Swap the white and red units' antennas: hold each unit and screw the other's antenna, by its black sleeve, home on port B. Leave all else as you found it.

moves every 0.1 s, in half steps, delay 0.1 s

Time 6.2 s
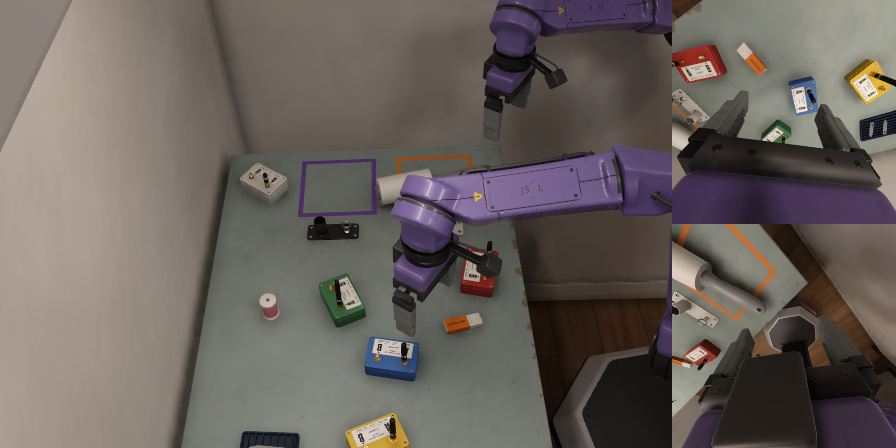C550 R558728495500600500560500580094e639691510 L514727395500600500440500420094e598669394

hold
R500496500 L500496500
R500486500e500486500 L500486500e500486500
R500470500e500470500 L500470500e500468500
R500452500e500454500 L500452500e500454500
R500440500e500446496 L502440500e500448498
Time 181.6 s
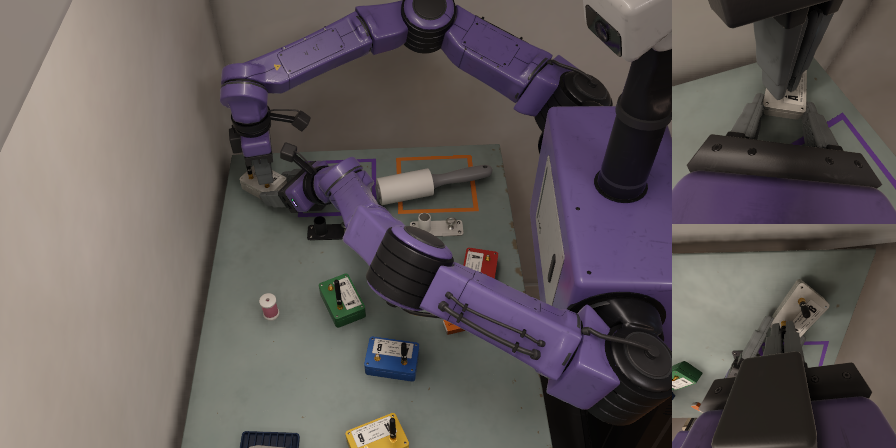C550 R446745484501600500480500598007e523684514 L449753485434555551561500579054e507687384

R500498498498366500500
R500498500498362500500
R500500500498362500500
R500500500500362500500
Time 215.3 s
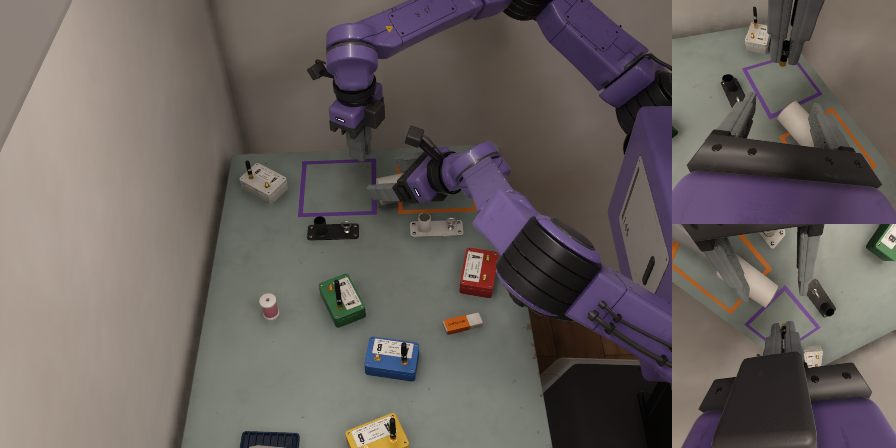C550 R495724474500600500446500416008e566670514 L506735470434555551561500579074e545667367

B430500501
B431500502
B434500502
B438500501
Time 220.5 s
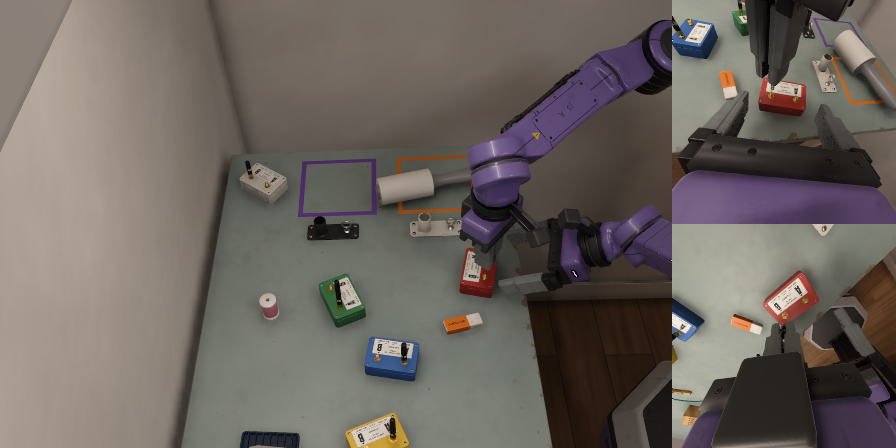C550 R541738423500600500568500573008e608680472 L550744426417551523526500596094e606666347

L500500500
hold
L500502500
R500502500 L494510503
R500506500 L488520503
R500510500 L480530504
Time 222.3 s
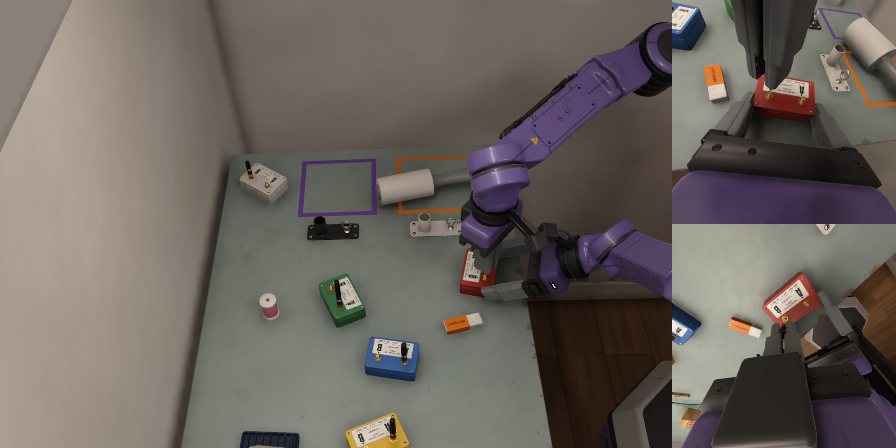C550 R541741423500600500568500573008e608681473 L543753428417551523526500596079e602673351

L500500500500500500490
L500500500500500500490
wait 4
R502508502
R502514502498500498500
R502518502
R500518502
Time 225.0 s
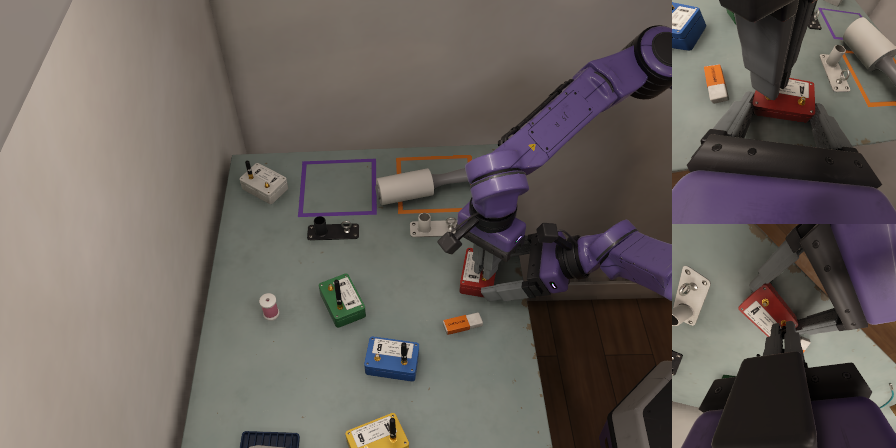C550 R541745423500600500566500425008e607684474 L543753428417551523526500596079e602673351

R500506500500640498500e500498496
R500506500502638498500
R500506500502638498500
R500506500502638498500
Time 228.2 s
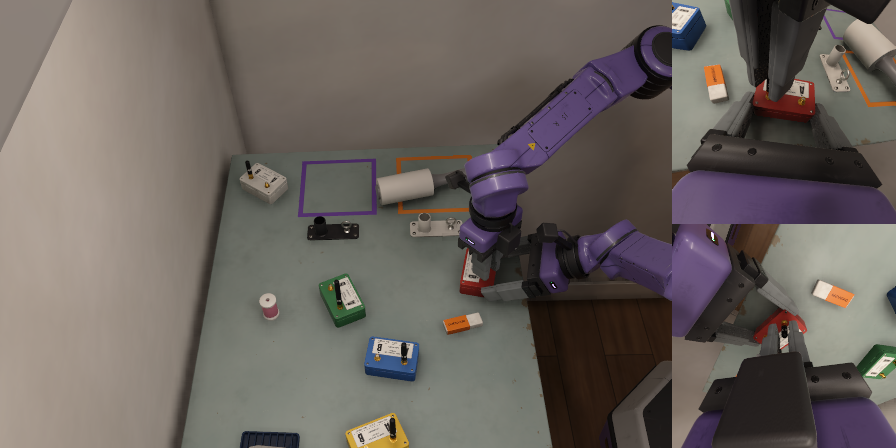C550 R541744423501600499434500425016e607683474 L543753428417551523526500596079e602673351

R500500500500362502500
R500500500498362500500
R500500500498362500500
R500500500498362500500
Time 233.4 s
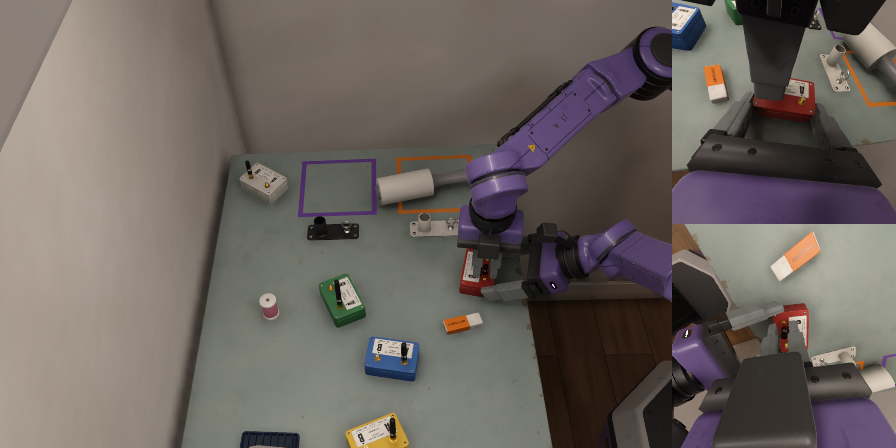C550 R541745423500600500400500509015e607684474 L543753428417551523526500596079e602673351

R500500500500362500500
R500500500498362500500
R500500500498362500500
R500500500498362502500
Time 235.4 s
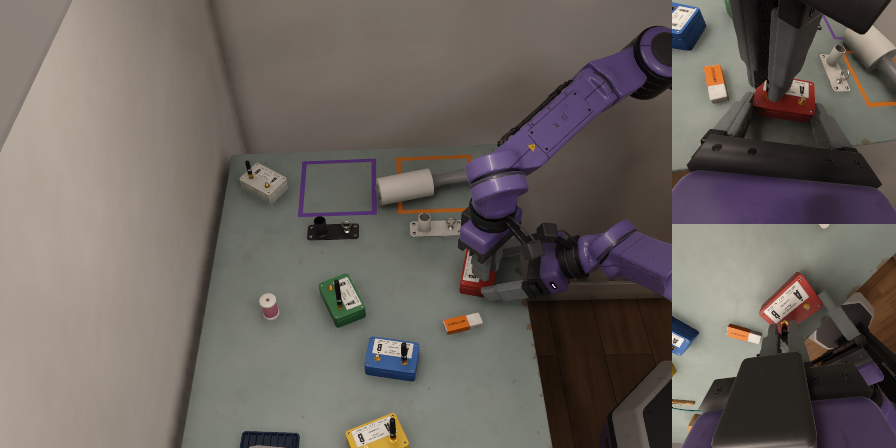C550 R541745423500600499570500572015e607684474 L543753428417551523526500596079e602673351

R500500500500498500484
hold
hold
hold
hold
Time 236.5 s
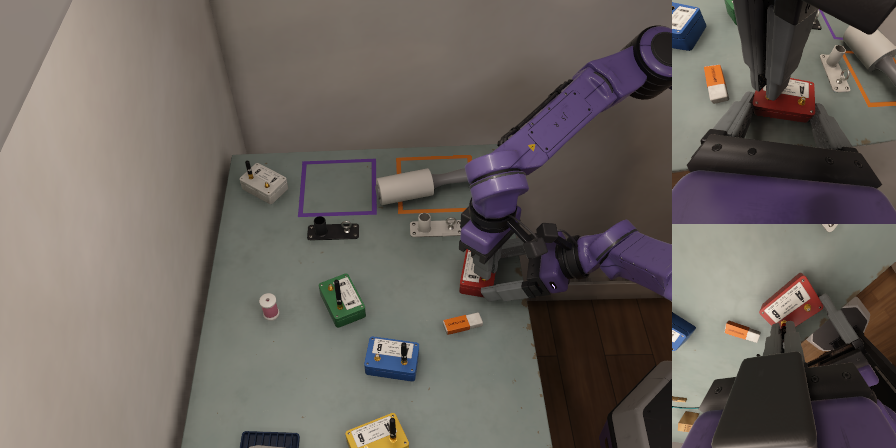C550 R541745423500600499568500573008e607684474 L543753428417551523526500596079e602673351

R500500500500622500500
R500500500500634500500
R500500500500638500500e502496500
R500500500500638498500
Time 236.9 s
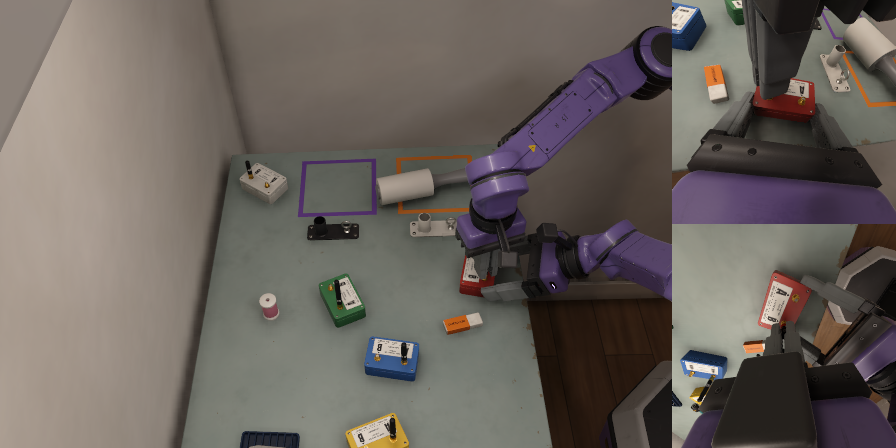C550 R541745423500600500598500519008e607684474 L543753428417551523526500596079e602673351

R500500500500638498500
R500500500500638500500
R500500500502638500500
R500500500502638500500
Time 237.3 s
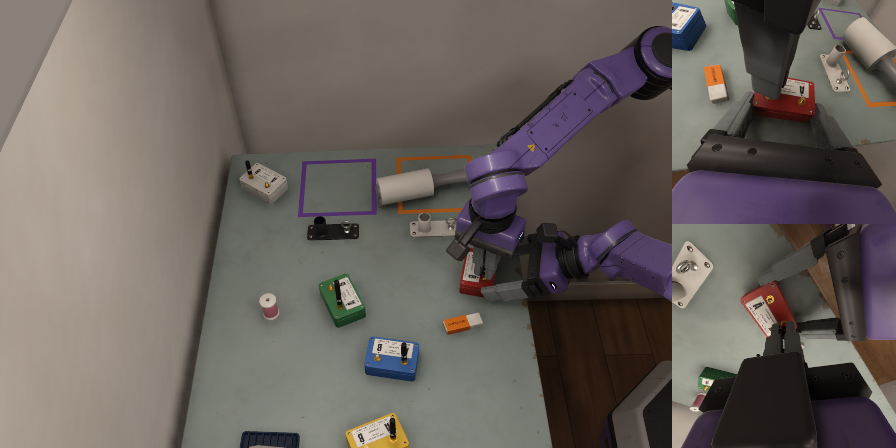C550 R541745423501600500580499440008e607684474 L543753428417551523526500596079e602673351

R500500500500638500500
R500500500500638500500
R502500500500638500500
R500500500500638498500
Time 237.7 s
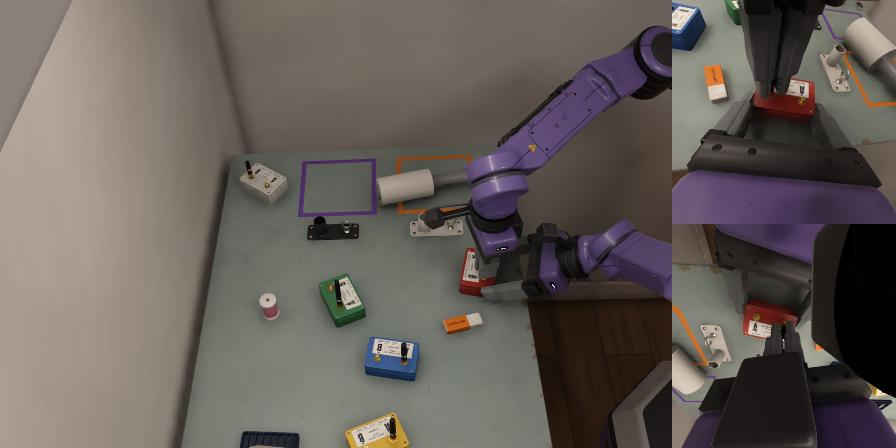C550 R541745423500600500509500400008e607684474 L543753428417551523526500596079e602673351

R500500500500638498500
R500500500500638498500
R500500500502638500500
R500500500502638500500
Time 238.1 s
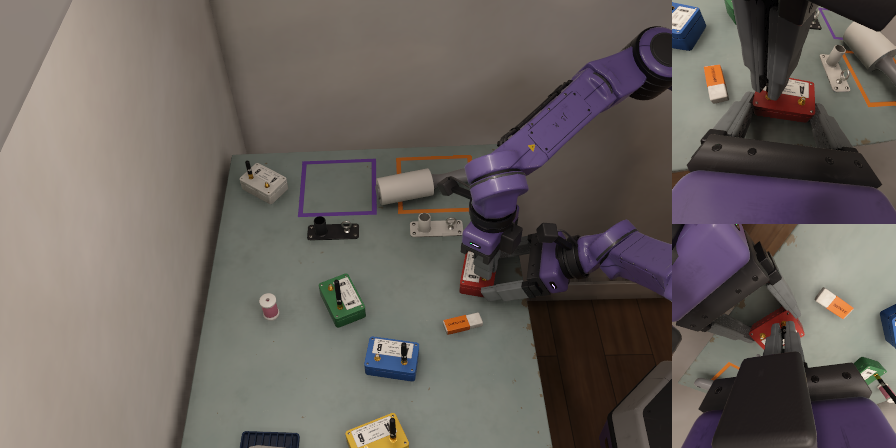C550 R541745423500600499433500426008e607684474 L543753428417551523526500596079e602673351

R500500500502638498500e501496494
R500500500500638498500
R500500500500638500500
R502500500500630500500
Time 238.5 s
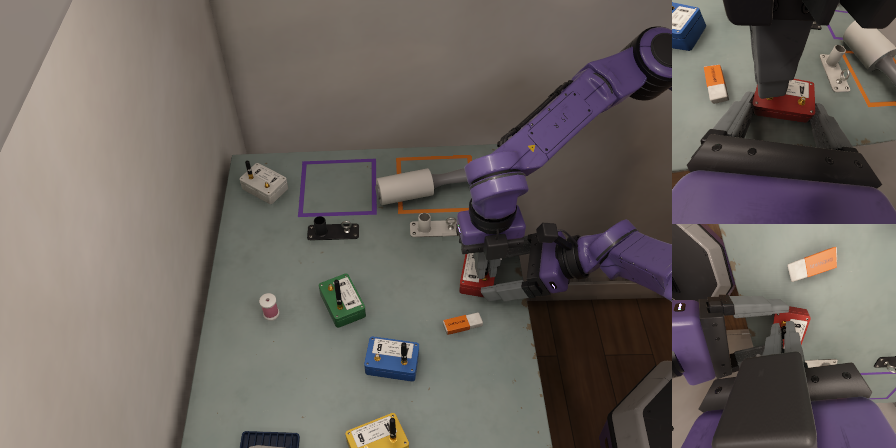C550 R541745423501600500400501500008e607684474 L543753428417551523526500596079e602673351

R502500500500592500500
R500500500500548498500
hold
hold
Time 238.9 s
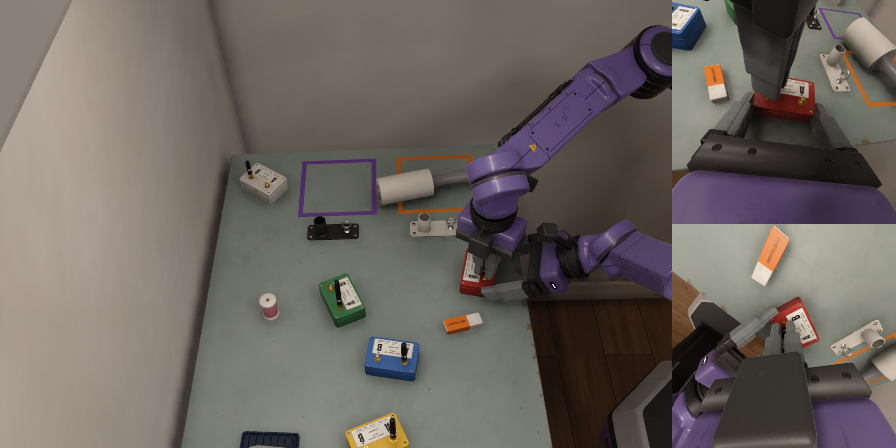C550 R541745423500600500418500557008e607684474 L543753428417551523526500596079e602673351

hold
R500500500500454500510
R500500500500406500508
R502500500500372500500
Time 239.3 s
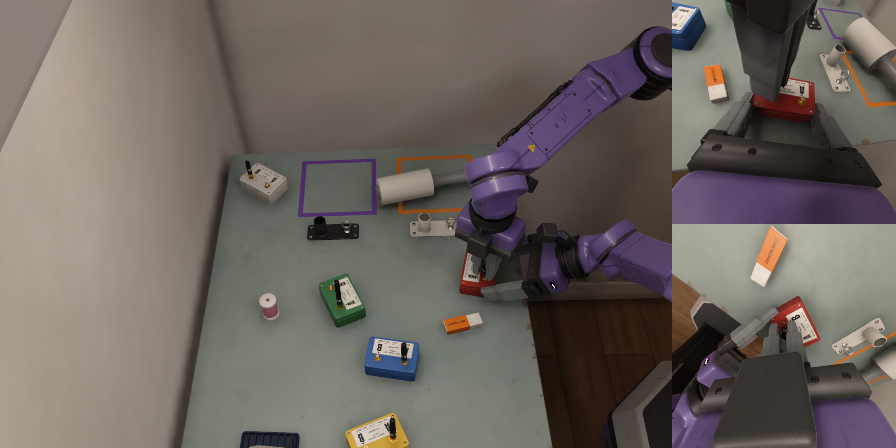C550 R541745423501600500416501554018e607684474 L543753428417551523526500596079e602673351

R502500500498364502500
R500500500498362502500
R500500500498362500500
R500500500500362500500
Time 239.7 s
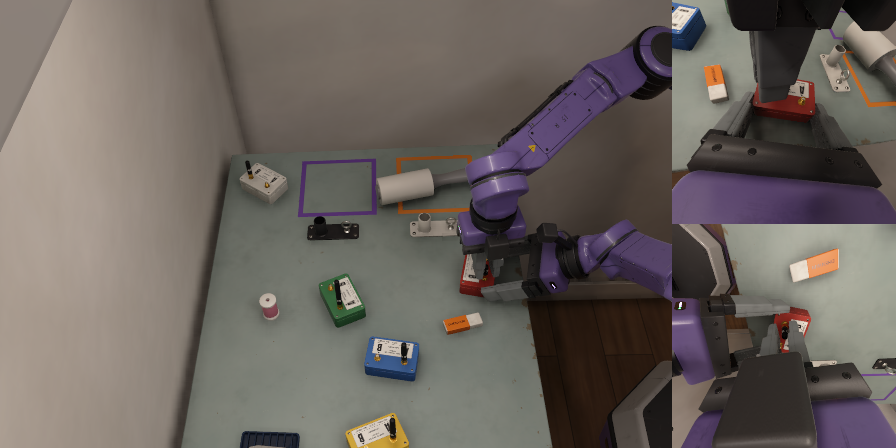C550 R541745423500600499403500478016e607684474 L543753428417551523526500596079e602673351

R500500500500362500500
R500500500500362502500
R500498500498362502500
R500500500498362502500
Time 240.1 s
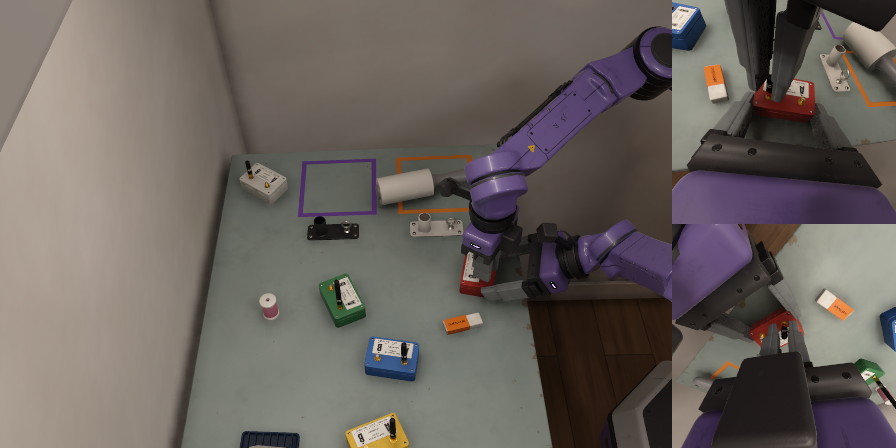C550 R541745423501600500451500413016e607684474 L543753428417551523526500596079e602673351

R500498500500362500500
R500500500500362500500
R500500500500362500500
R500500500498362500500
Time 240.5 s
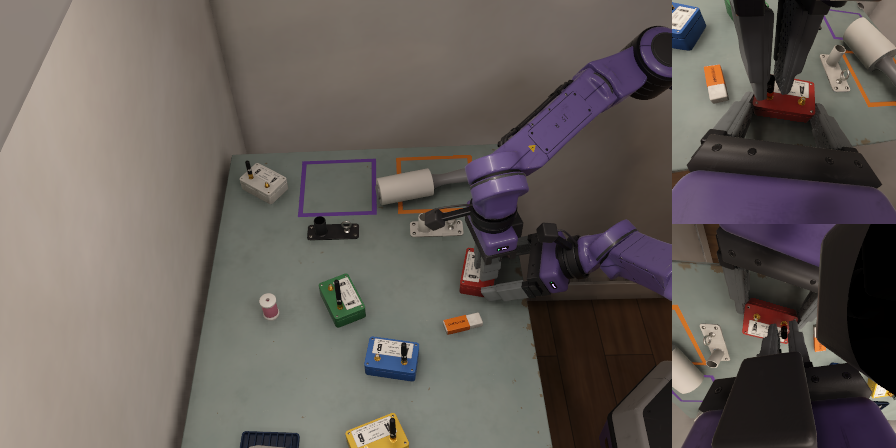C550 R541745423501600500532500405016e607684474 L543753428417551523526500596079e602673351

R500500500498362500500
R500500500498362500500
R500500500500362502500
R500500500500362502500
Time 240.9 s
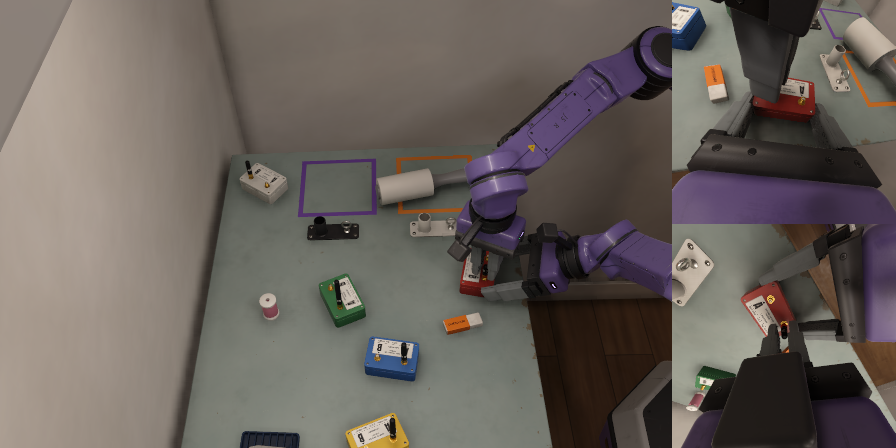C550 R541745423501600500592499460016e607684474 L543753428417551523526500596079e602673351

R500500500500362502500
R500500500500362500500
R500500500500370500500
R500498500500408500500
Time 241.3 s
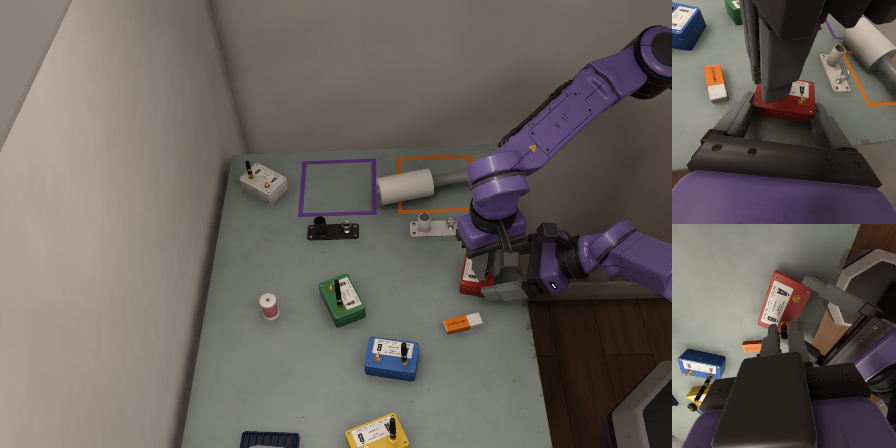C550 R541745423500600500591500541016e607684474 L543753428417551523526500596079e602673351

hold
hold
R500500500500498498484
hold
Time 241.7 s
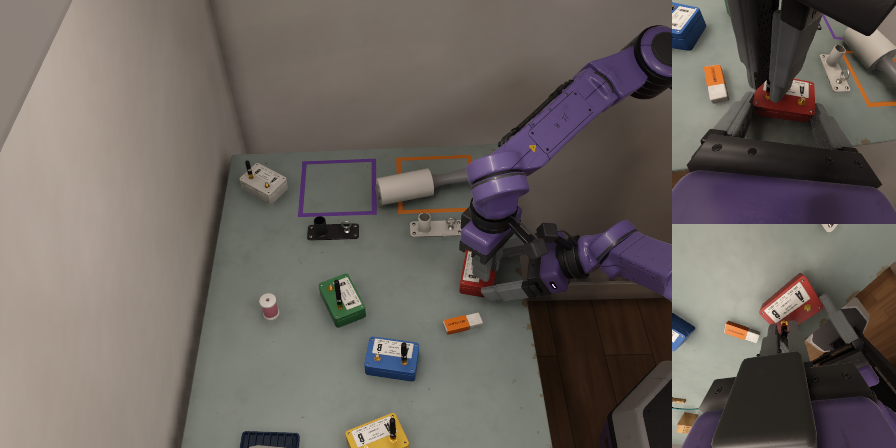C550 R541745423500600500568500574016e607683474 L543753428417551523526500596079e602673351

hold
hold
R502500500500508500500
R502500500500546500500
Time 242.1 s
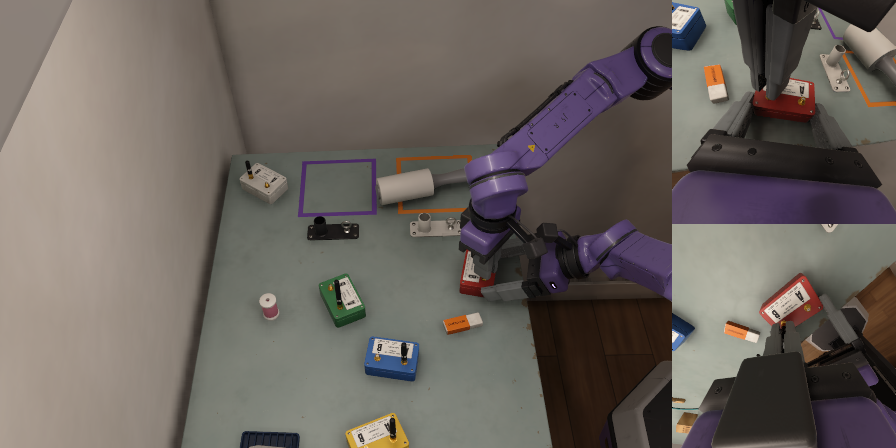C550 R541745423501600500568500574007e607684474 L543753428417551523526500596079e602673351

R502500500500590500500
R500502500500624500500
R500502500500636500500
R500500500500638500500
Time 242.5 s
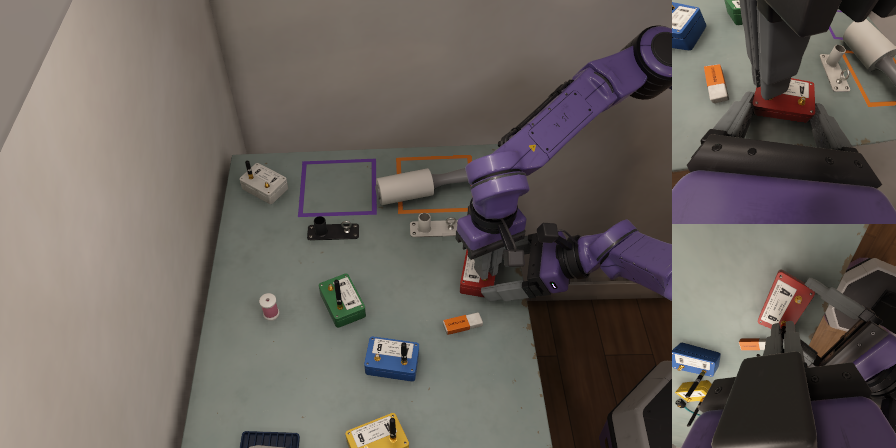C550 R541745423500600500596500529007e607684474 L543753428417551523526500596079e602673351

R500500500500638498500
R500502500500638498500e502496496
R500502500500638498500
R500500500502638500500
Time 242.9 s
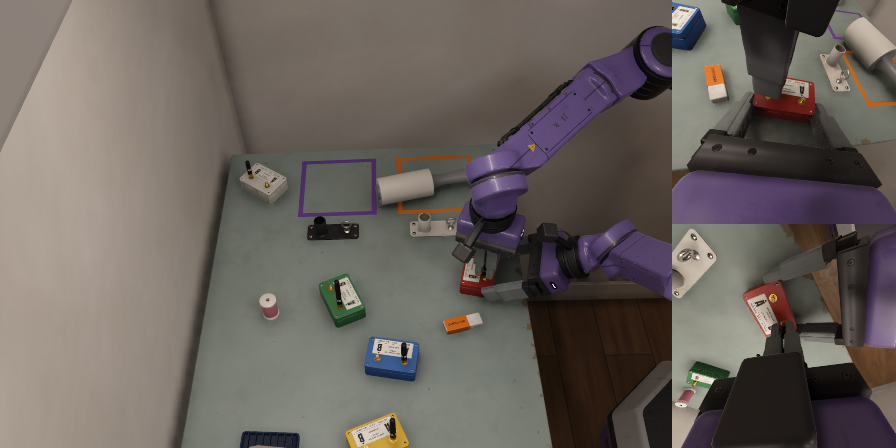C550 R541745423501600499586499448007e607684474 L543753428417551523526500596079e602673351

R500500500502636500500
R500500500502638500500
R500502500500638500500
R500502500500638500500
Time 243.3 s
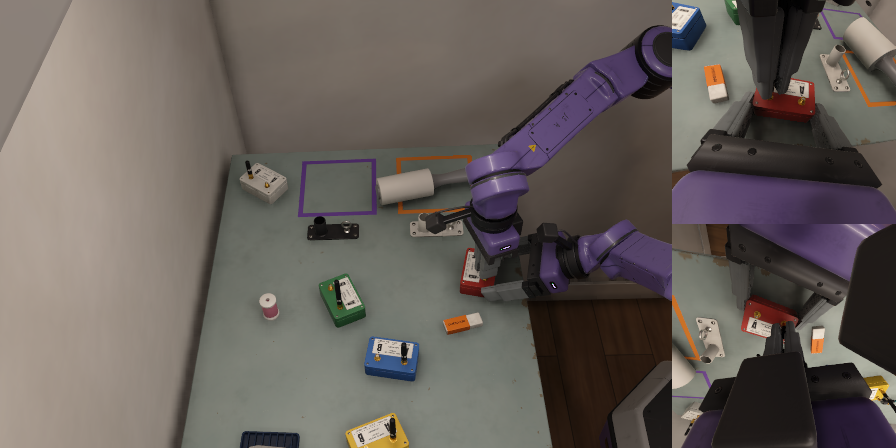C550 R541745423500600500520500402007e607683474 L543753428417551523526500596079e602673351

R500500500500638498500
R500500500500638498500
R500502500500638498500
R500502500500638498500
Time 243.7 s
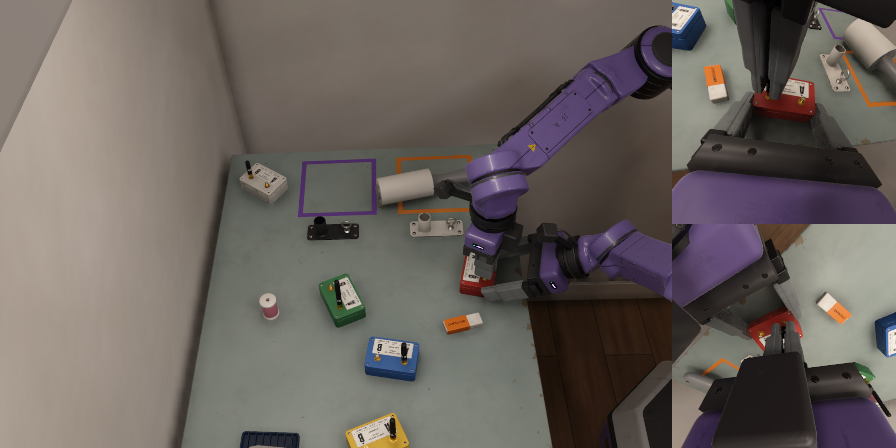C550 R541745423500600500441500420007e607684474 L543753428417551523526500596079e602673351

R502500500500638498500
R502502500502638498500
R500502500502638498500
R500502500500638498500
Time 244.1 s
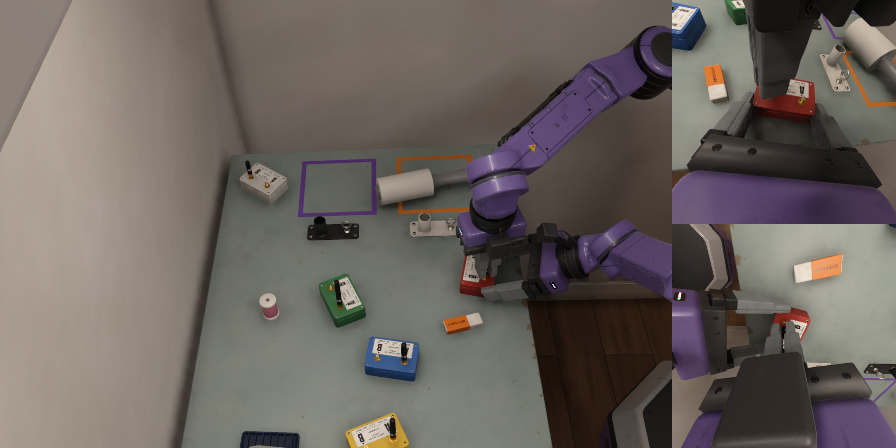C550 R541745423500600500401500490007e607684474 L543753428417551522526500596079e602673351

R500500500500630500500
R500500500500592500500
hold
hold
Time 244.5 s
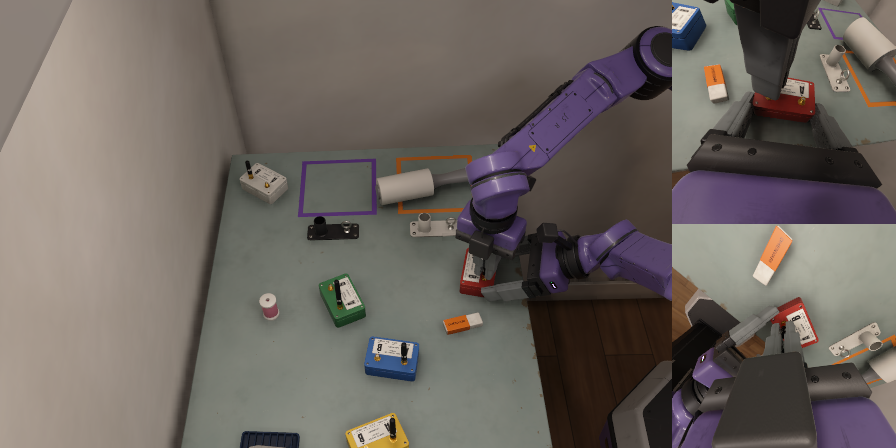C550 R541745423500600500417500556007e607684474 L543753428417551523526500596079e602673351

hold
hold
R500500500500454500510
R500500500500408500508
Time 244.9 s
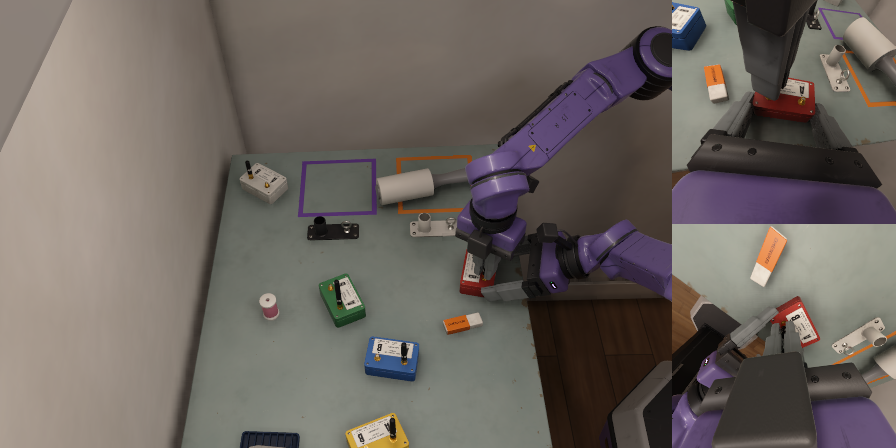C550 R541745423500600500418500557007e607684474 L543753428417551523526500596079e602673351

R500500500500374500500
R500500500500364500500
R502500500500362500500
R500500500500362500500
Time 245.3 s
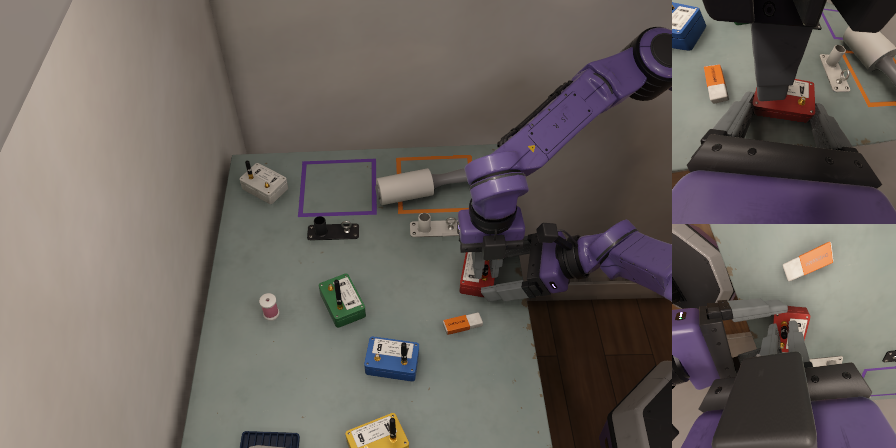C550 R541745423501600500401500488015e607684474 L543753428417551523526500596079e602673351

R500500500498362500500
R500500500498362500500
R500500500498362502500
R500500500498362502500
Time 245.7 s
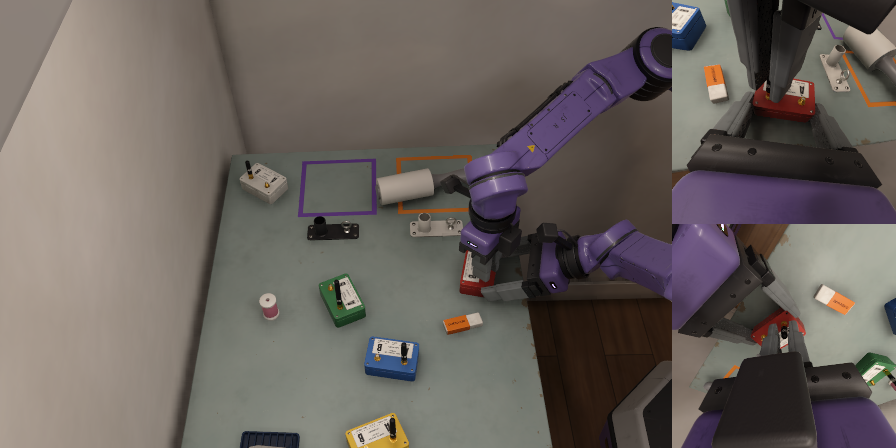C550 R541745423501600500442500418015e607684474 L543753428417551523526500596079e602673351

R500500500500362502500
R500500500500362500500
R500500500500362500500
R500500500498362500500
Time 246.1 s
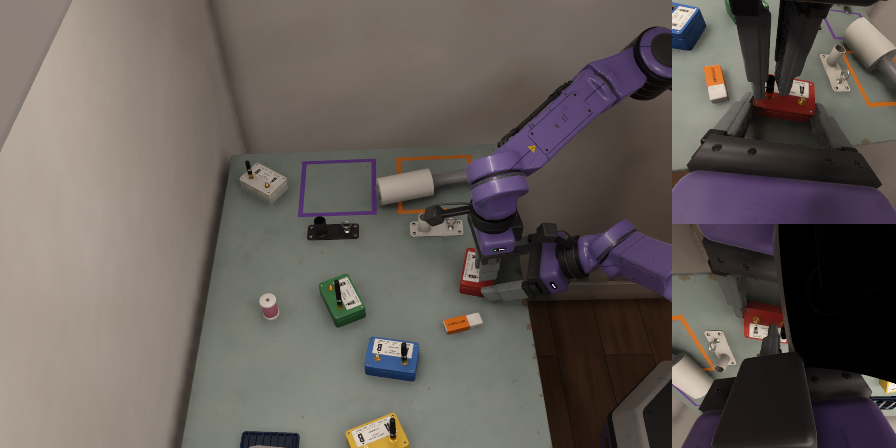C550 R541745423500600500522500402015e607684474 L543753428417551523526500596079e602673351

R502500500498362500500
R502500500498362502500
R500500500500362502500
R500500500500362502500
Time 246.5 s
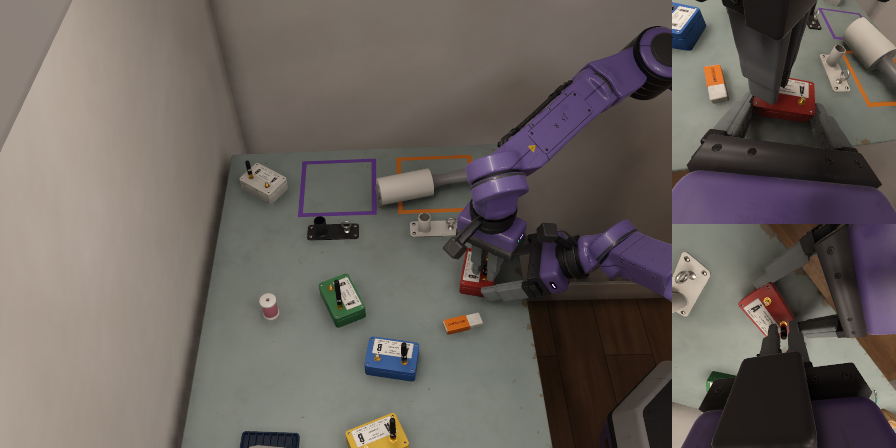C550 R541745423500600499587499451015e607684474 L543753428417551523526500596079e602673351

R500500500500362500500
R500498500500362500500
R500498500500362500500
R500500500500370500500
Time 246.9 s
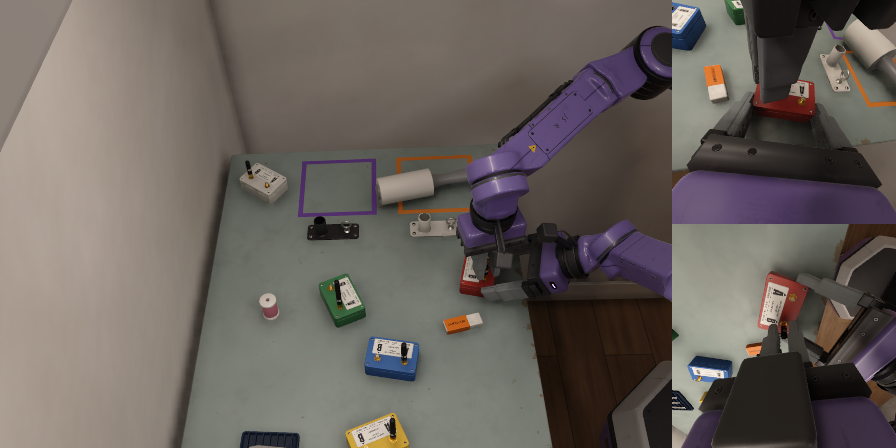C550 R541745423500600500595500531015e607684474 L543753428417551523526500596079e602673351

R500500500500408500500
hold
hold
R500500500500498500485
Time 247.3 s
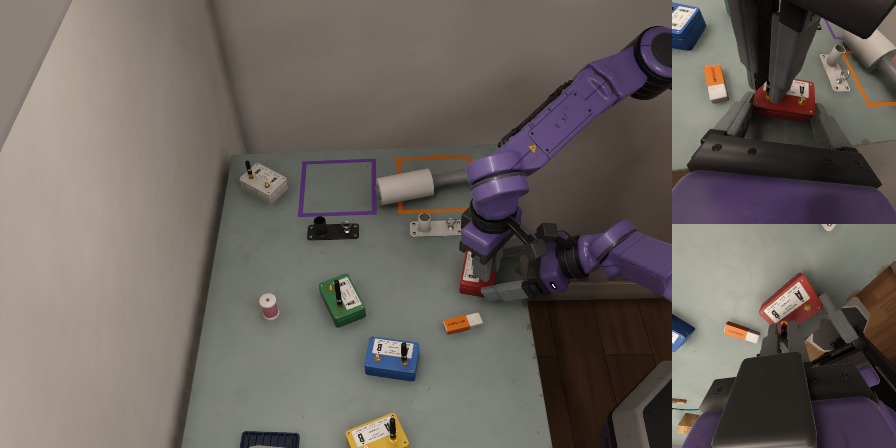C550 R541745423500600500568500573015e607684474 L543753428417551523526500596079e602673351

hold
hold
hold
R500500500500508500500
R500500500500546500500
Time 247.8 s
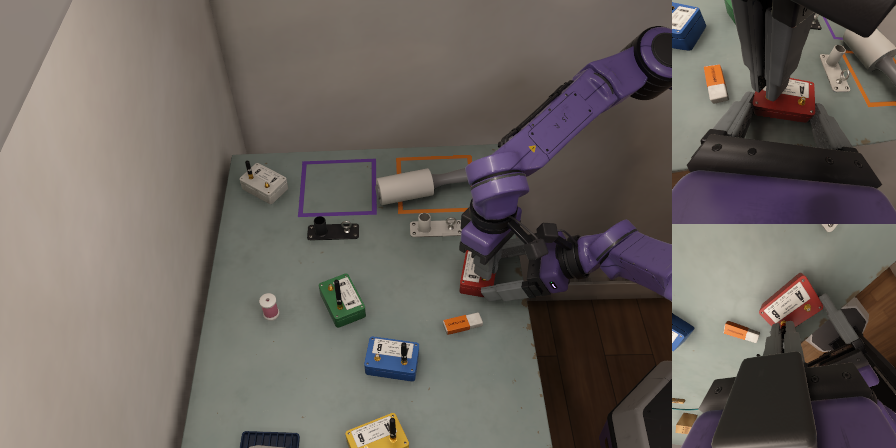C550 R541745423500600500568500574007e607684474 L543753428417551523526500596079e602673351

R500500500500590500500
R500500500500624500500
R500500500500634500500e502494500
R500500500500638500500
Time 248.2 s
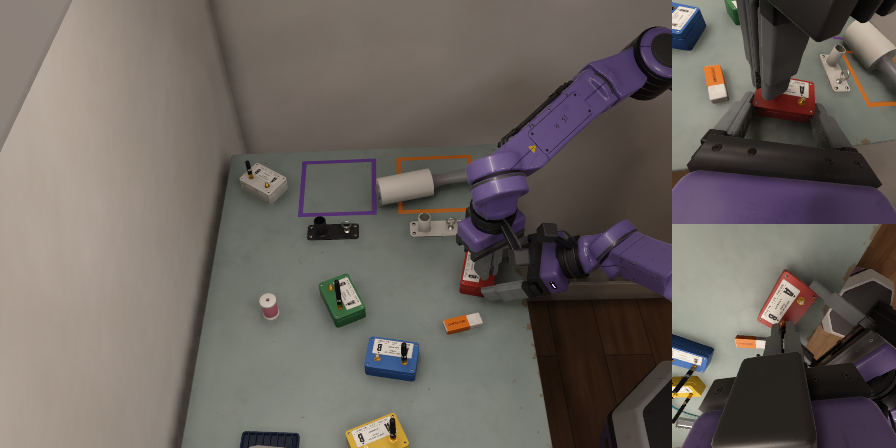C550 R541745423500600500592500539007e607684474 L543753428417551523526500596079e602673351

R500500500500638500500
R500500500500638500500
R500500500500638500500
R500500500500638498500
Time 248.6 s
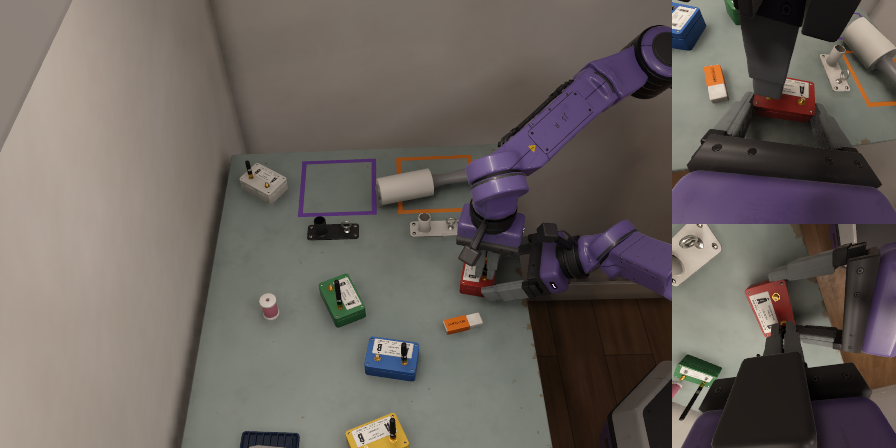C550 R541745423500600500591500458007e607683474 L543753428417551523526500596079e602673351

R502500500500638498500
R502500500500638498500
R502500500502638500500
R502500500502638498500
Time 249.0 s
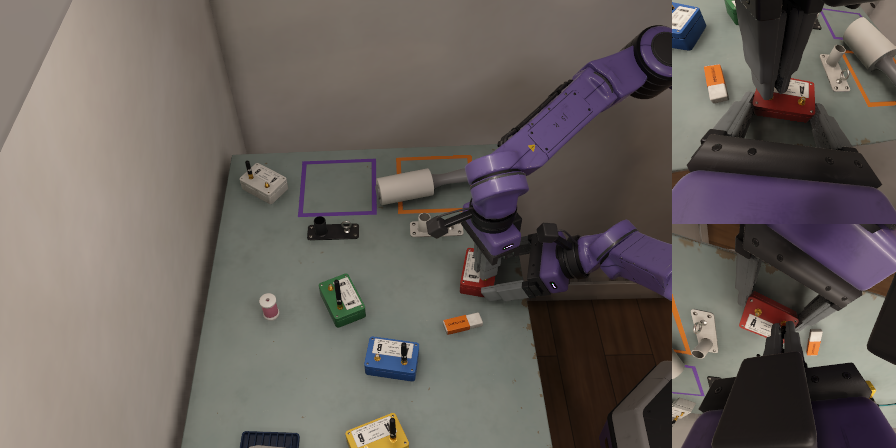C550 R541745423500600499530499405007e607684474 L543753428417551523526500596079e602673351

R502500500502638498500
R502500500500638498500
R502500500500638498500
R502500500500638498500
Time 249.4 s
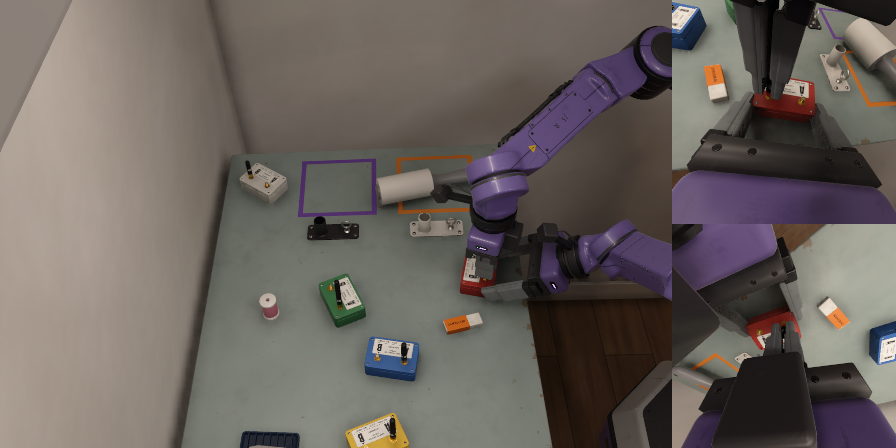C550 R541745423500600500449500414007e607684474 L543753428417551522526500596079e602673351

R500500500500638498500
R500500500500638498500
R500500500500638498500
R502500500500638500500
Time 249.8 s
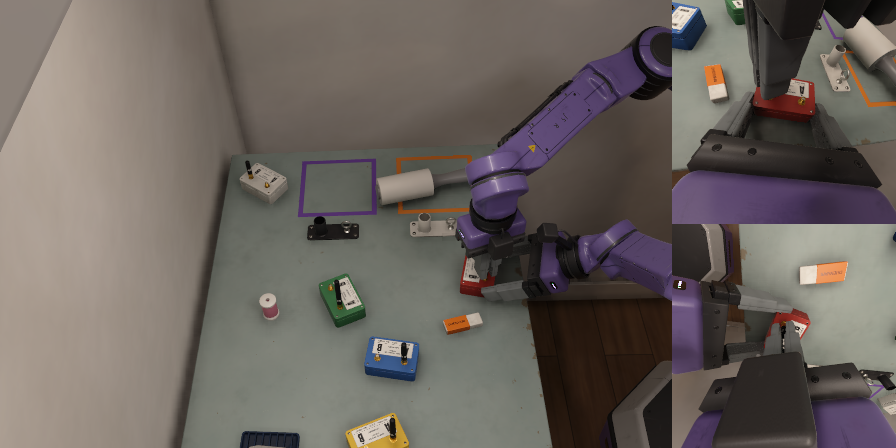C550 R541745423500600500402500480007e607684474 L543753428417551522526500597079e602673351

R502500500500630500500
R502500500500592498500
R500500500500548498500
hold
